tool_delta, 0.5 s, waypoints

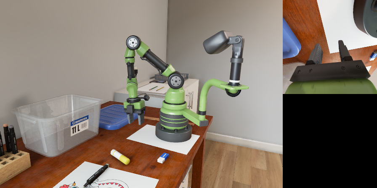R -25 382 1000, 11 99 -1, 87 -10 -48, 48. Camera 448, 0 24 97, 100 0 0

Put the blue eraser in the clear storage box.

R361655499506517503500
